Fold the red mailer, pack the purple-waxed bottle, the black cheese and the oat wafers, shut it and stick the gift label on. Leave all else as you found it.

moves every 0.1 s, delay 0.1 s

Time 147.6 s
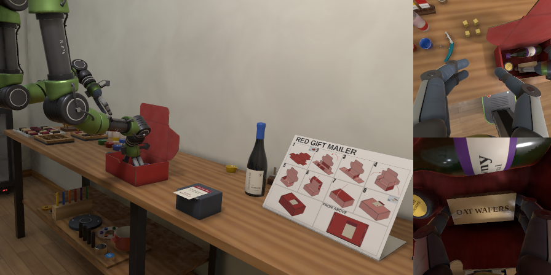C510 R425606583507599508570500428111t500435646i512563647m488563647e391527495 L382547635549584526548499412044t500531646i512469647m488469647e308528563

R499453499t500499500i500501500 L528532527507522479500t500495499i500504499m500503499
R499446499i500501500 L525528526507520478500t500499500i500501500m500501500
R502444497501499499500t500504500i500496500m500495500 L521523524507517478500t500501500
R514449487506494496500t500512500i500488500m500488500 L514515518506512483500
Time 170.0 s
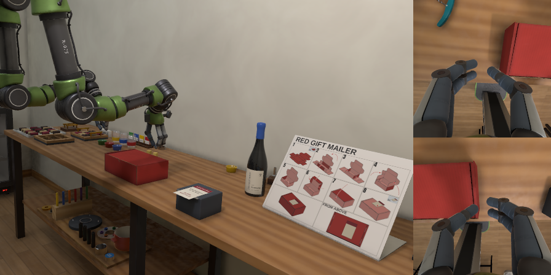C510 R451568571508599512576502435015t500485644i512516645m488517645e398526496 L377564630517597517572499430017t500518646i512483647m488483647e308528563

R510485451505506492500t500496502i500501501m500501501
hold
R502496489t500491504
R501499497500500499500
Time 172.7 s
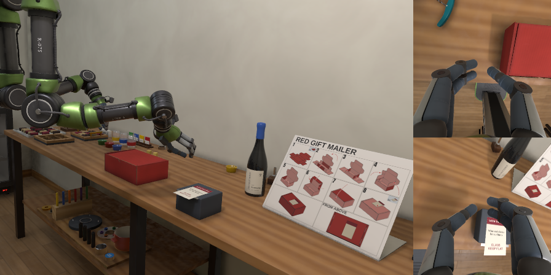C510 R486566529561566544578460452017t500482646i512517647m488517646e380528483 L377564630517597517572499430017t500518646i512483647m488483647e308528563

R508499458496488475500
R504500459494488475500
R500500459493488476500
R496501460492488477500
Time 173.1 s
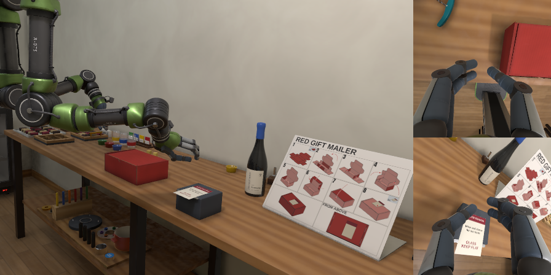C510 R490565516571549551570438463017t500482646i512517647m488517646e377528484 L377564630517597517572499430017t500518646i512483647m488483647e308528563

R493502460491487477500
R489503461490487478500
R485505463489487478500
R482506464488487479500
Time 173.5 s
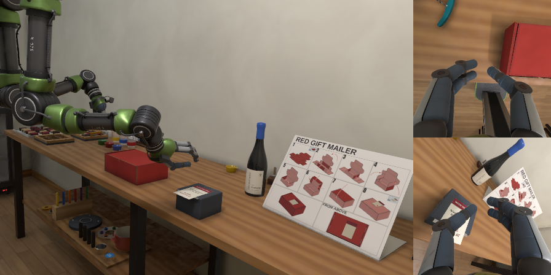C510 R489566504574536557556420478017t500482646i512517647m488517646e373527486 L377564630517597517572499430017t500518646i512483647m488483647e308528563

R479507466487487480500
R476509467486486481500
R473511469485486482500
R470512469484486482500
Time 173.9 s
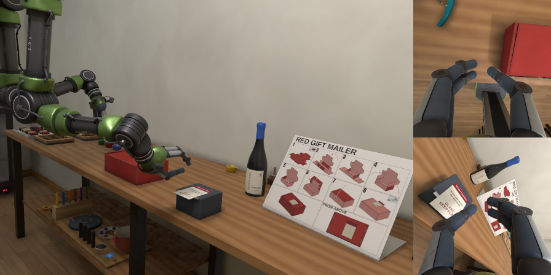C510 R483568493572527564538408496017t500482646i512517647m488517646e371527489 L377564630517597517572499430017t500518646i512483647m488483647e308528563

R470512471484487484500
R476509479488490488500
hold
hold
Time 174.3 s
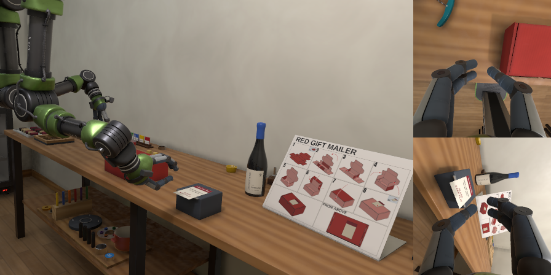C510 R475571484567525570520403516017t500482646i512517647m488517646e369526494 L377564630517597517572499430017t500518646i512483647m488483647e308528563

hold
hold
hold
R501518502
R503536505
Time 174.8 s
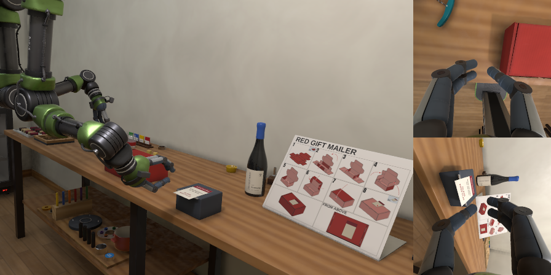C510 R473572483566526570517403519017t500482646i512517647m488517646e369526494 L377564630517597517572499430017t500518646i512483647m488483647e308528563

R505550508
R507553510
R511544515
R515532519499500501500
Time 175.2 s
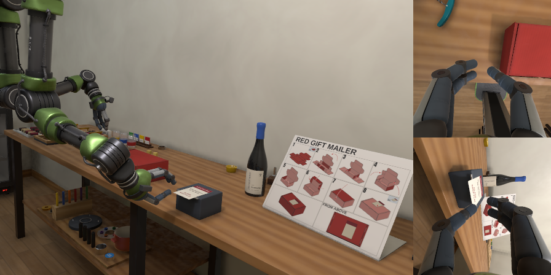C510 R475586486566525571517403518017t500482646i512517647m488517646e372527491 L377564630517597517572499430017t500518646i512483647m488483647e308528563

R518518520
R517509519
R516503517
R514500515
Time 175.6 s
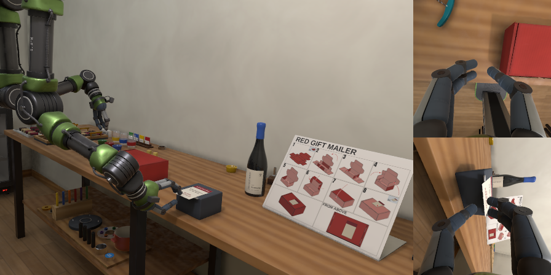C510 R480593491566526571518403519017t500482646i512517647m488517646e374527488 L377564630517597517572499430017t500518646i512483647m488483647e308528563

R510499511
hold
hold
Rt500504500i500495500m500497500
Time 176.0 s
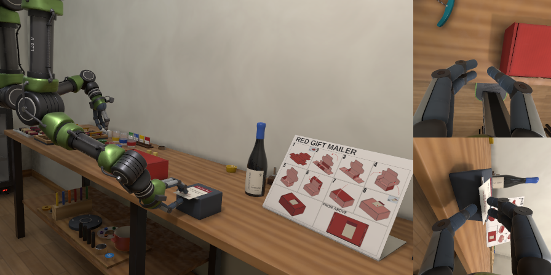C510 R484593495566527570518404519017t500482646i512517647m488517646e376528487 L377564630517597517572499430017t500518646i512483647m488483647e308528563

Rt500505500m500496500
Rt500505500i500494500m500496500
Rt500505500i500494500m500496500
Rt500505500i500494500m500496500
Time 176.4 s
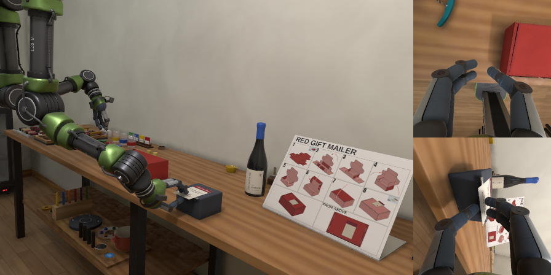C510 R484593496566527570518404519009t500487646i512512647m488514646e376528487 L377564630517597517572499430017t500518646i512483647m488483647e308528563

Rt500505500i500494500m500496501
Rt500505500i500495500m500496501
Rt500501500i500499499m500495500
Rt500502499i500497499m500498499
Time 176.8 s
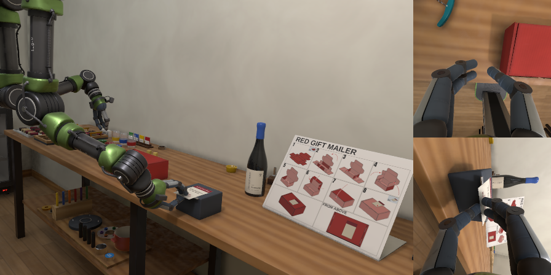C510 R484593496566526570518404519000t500491646i512507648m488509647e376528487 L377564630517597517572499430017t500518646i512483647m488483647e308528563

Rt500505497i500494497m500497498
Rt500509496i500492497m500496498
Rt500509496i500491496m500495497
hold
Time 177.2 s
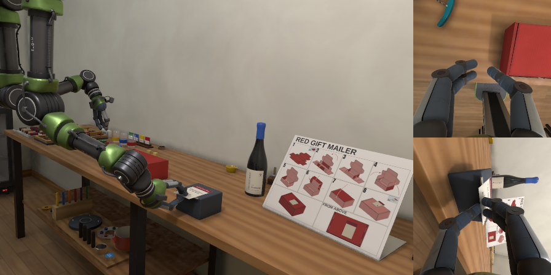C510 R484593496566526570518404519000t500492645i512507647m488508646e376528487 L377564630517597517572499430017t500518646i512483647m488483647e308528563

hold
R496499497m500495498
R494498494
R490495491500500499500i500491496
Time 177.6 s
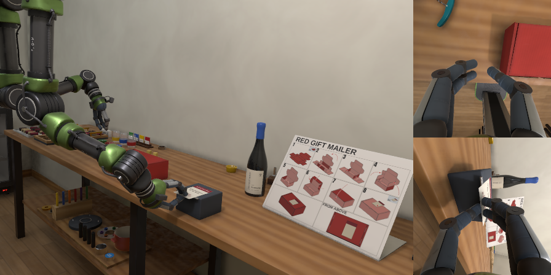C510 R484593496566526570518404519000t500493645i512507647m488507646e376528487 L377564630517597517572499430017t500518646i512483647m488483647e308528563

R486493487
R482488483
R483482483
R484472484
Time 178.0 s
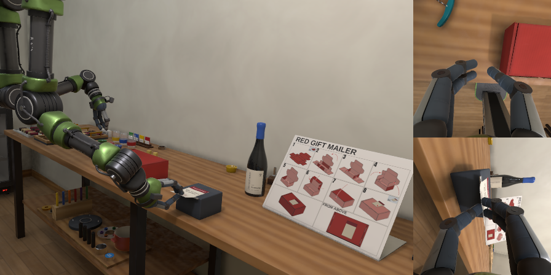C510 R480590492566526570517403519000t500494645i512506647m488508646e374527488 L377564630517597517572499430017t500518646i512483647m488483647e308528563

R485461484
R485454485
R486452489500500501500
R494465515499499505500
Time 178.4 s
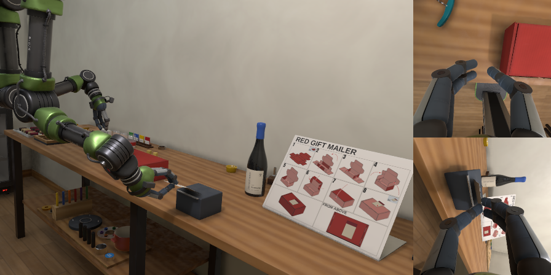C510 R475577486566526570518404519000t500494645i512506647m488508646e369526493 L377564630517597517572499430017t500518646i512483647m488483647e308528563

R503480544497498510500
R507491568495497512500
R506495578493497512500
R501494581492498509500
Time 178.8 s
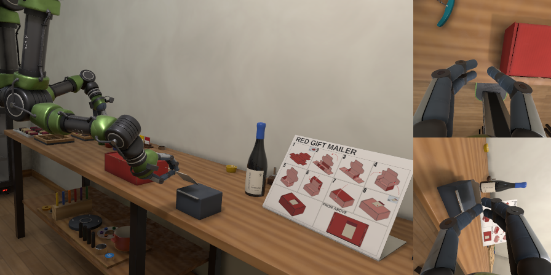C510 R476572500562535570527407523000t500494645i512506647m488508646e365526491 L377564630517597517572499430017t500518646i512483647m488483647e308528563

R496492582492499507500
R489490582492500504500
R483488581493501501500
R476488580494501499500
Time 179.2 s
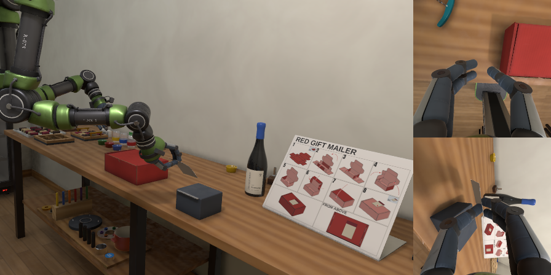C510 R474570528558547566534412533000t500494645i512506647m488508646e363525479 L377564630517597517572499430017t500518646i512483647m488483647e308528563

R470488579496501498500
R463491578497501497500
R457493576498501496500
R451495573500501495500
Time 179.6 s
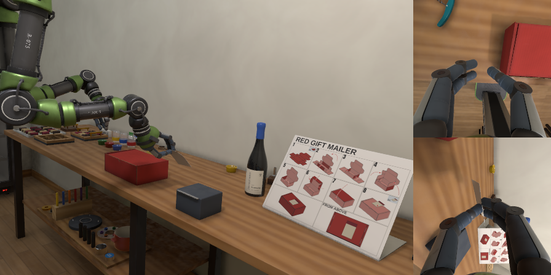C510 R464567552561549563532413537000t500494645i512506647m488508646e368526470 L377564630517597517572499430017t500518646i512483647m488483647e308528563

R446495569502500495500
R440495564504500495500
R435494559505499495500
R430493554506499495500
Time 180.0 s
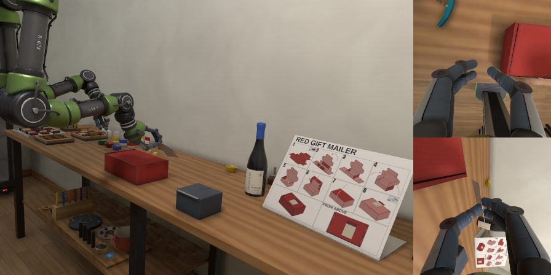C510 R446566573564544563527410535000t500494645i512506647m488508646e377526467 L377564630517597517572499430017t500518646i512483647m488483647e308528563

R427491549508498495500
R423489543510498495500
R424489536511498496500
R443491524509498498500
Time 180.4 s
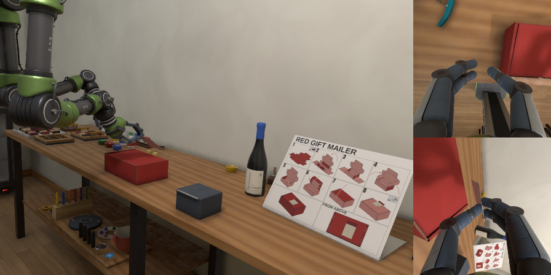C510 R423563588566534567522406527000t500494645i512506647m488508646e384527469 L377564630517597517572499430017t500518646i512483647m488483647e308528563

R466495513
hold
hold
hold
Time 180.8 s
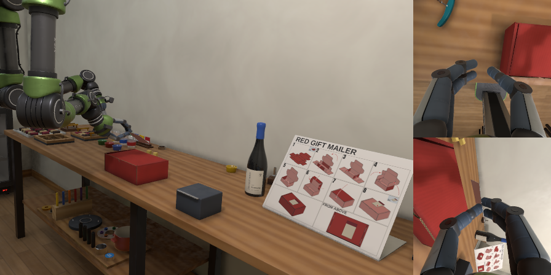C510 R415561591565531569521405522000t500494645i512506647m488508646e385527470 L377564630517597517572499430017t500518646i512483647m488483647e308528563

hold
R501514499498499501500 L519500496496500501500t500496500i500504500m500505500
R501528500496499503500 L539501492492500502500t500495500i500505500m500506500
R502539500495499505500 L557502490488500503500t500495500i500505500m500506500
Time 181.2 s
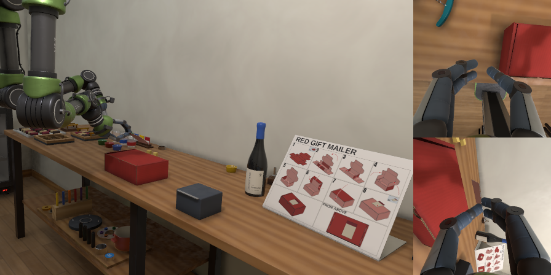C510 R415565591564532569522405524000t500494645i512506647m488508646e385527470 L381564630516598514572498430012t500515646i512486647m488487647e310528566

R502540500494500506500 L564502489486500503500t500499500i500501500m500502500
R500536499494500506500 L565502488485500503500t500494498i500505499m500505498
R499530498493500507500 L564503486486500503500t500498500i500502500m500501500
R498525497493500507500 L560505482488500502500t500495498i500504498m500504498
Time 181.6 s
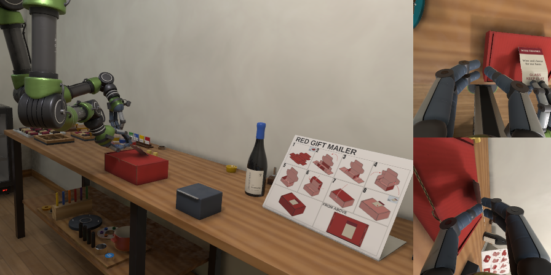C510 R415577591562541567528409530000t500494645i512506647m488508646e385527473 L402565626512599498572490431002t500510645i512490646m488491646e323526578

R498521497492500507500 L555508478491500501500t500501501i500500501m500499501
R498518497492500507500 L548512472494500500500i500500501
R498515498492500507500 L542516468i500499501m500498501
R499510498 L538518466
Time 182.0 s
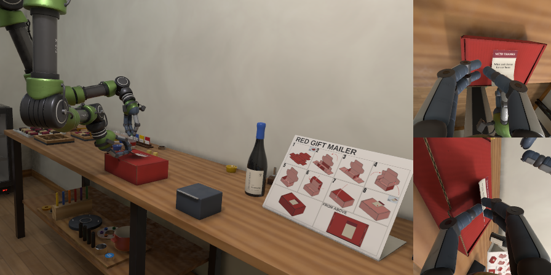C510 R415583590559551563534414538000t500494645i512506647m488508646e385528476 L418569619511599490572485432003t500511646i512490647m488490647e332523582

R499505499497500503500 L535520466
L527524471
L519529478
L511532485
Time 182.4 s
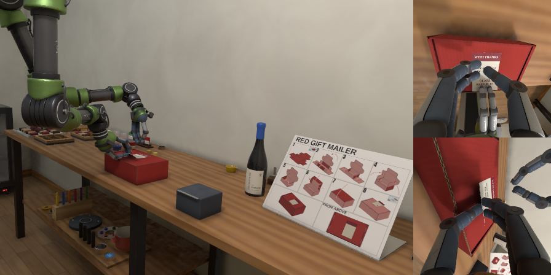C510 R415585590557554562537416540000t500494645i512506647m488508646e385528477 L428576610511599490572485432004t500511646i512490647m488490647e336522580

L507531490
L504525493
L501519496
L500514498500499500500
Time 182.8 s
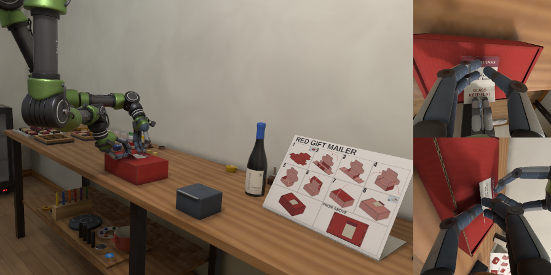C510 R415585590557554562537416540000t500494645i512506647m488508646e385528477 L430585607511599490572485432004t500511646i512490647m488490647e337522580

L499511500
L499508500
hold
hold
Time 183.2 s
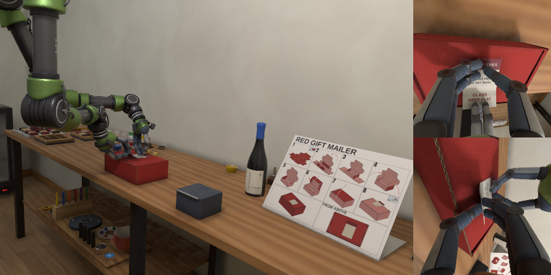C510 R415585590557554562536416540000t500494645i512506647m488507646e385528477 L430587607512599490573485433002t500511646i512492645m488491646e337522580

Ri500490496m500496499 Li500496502
Lm500497502
Li500494503
Rt500505498i500492497m500497499 Lm500496503
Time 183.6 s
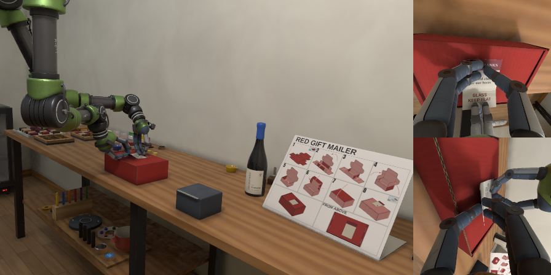C510 R415585590557554562537416540000t500494645i512506647m488507646e385528478 L430587607512599490573485433001t500511646i512493645m488492645e338521581

Rt500502499i500497499m500499499 Li500493504
R500499500499500501500t500499500i500501500m500501500 Li500492504m500495503
R500498500t500498500i500502500m500503500
R501497501t500497500i500504500m500504500 Li500491504m500494503
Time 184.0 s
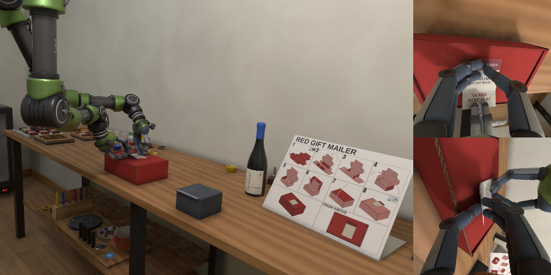C510 R415585590557555561537416540000t500492645i512508647m488508646e385528478 L430587607512599490573485433001t500511646i512493645m488492646e338521581

R502496502495500505500t500496500i500505500m500505500
R503496503490500509500t500486500i500512500m500512500 Li500490504
R504496504486500513500t500484500i500511500 Li500490504m500494503
R504496504484500516500t500485499m500507500 Li500489504
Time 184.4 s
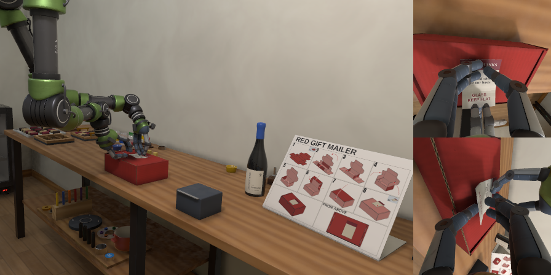C510 R415584591553563557543423547020t500480645i512517647m488518646e385528482 L430587607512599490573485433002t500511646i512492646m488491646e338521581

R504497504483500517500t500490499 Lm500493503
R503497504482500517500t500494500 Li500488505
R503498503482500517500t500497500 Lm500493504
R502498502483500516500t500499500 Li500488505
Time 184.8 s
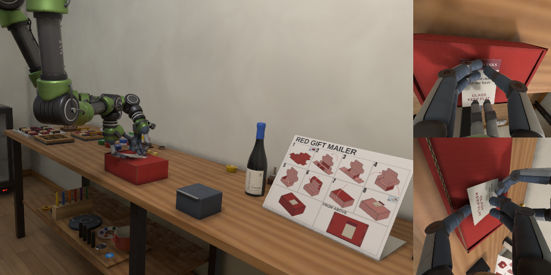C510 R416584592540581543555441560031t500473645i512521647m488521646e387527494 L430587607512599490573485433002t500511646i512492646m488491646e338522580

R500498500488500512500t500500501 Li500487505
R497497497t500501501 Lm500493503
R495497495t500504501 Li500487504
R495497494t500505500 Li500486504m500492503
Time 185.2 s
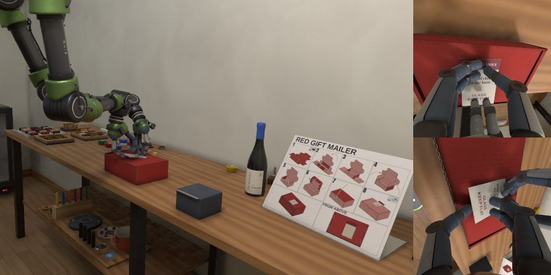C510 R416583591531589534560454565029t500474646i512521647m488521646e389526500 L430586607512599490573485433002t500511646i512492646m488491647e338521580

R496499495
hold
Li500486504
R499500500
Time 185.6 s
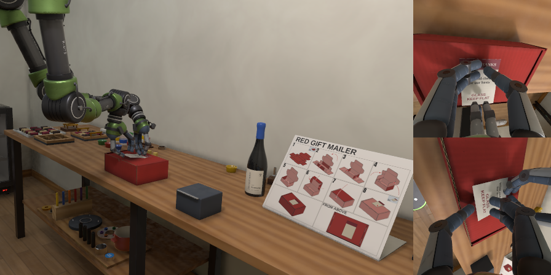C510 R415583590531589534560454565026t500478645i512521647m488521646e389527499 L430586607512599490573485433003t500511646i512491646m488490647e338521580

hold
hold
Li500486505
hold
R500500500
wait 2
R493493489505500494500t500498500i500502499m500502500
R489485475511501489500 Li500485505
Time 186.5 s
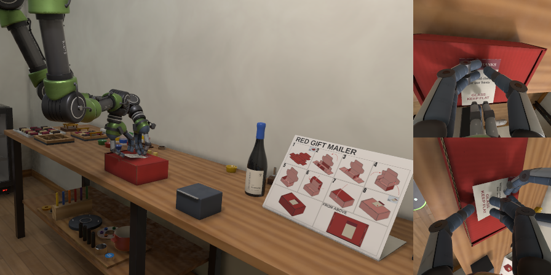C510 R415583590531589534560454565026t500478645i512521647m488521646e389527499 L430586607512599490573485433003t500511646i512490646m488490647e338521580

R495474459514501485500i500502500
R507467451515502486500t500496500i500504500m500505500
R522472458512512494500t500490500i500511500m500511500
R533482471510523504500i500510500 L496505499
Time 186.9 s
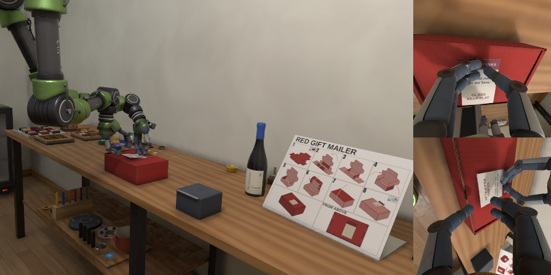C510 R414575579543578545554437557033t500474645i512524647m488525646e384528477 L430586607512599490573485433004t500511646i512490646m488490647e338521581

R539491483508532512500 L493498496
R540496489507536517500 L488491491499500501500
R539496489506538518500i500501500 L481493484
R537495487506538519500 L477499479m500500499
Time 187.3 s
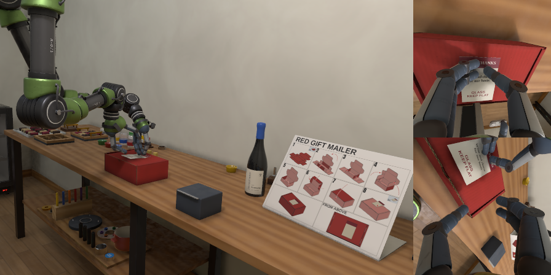C510 R425572573547579539572440534049t500466645i512533646m488533646e383528477 L430586606512599490573485433008t500511646i512485649m488485649e336522580

R536494484506538519500 L481507481i500498500m500505498
R536493482507538520500 L488512487i500502499m500506498
R537492481507537520500 L494512493i500504499
R537491480507537520500 L496509496i500504500
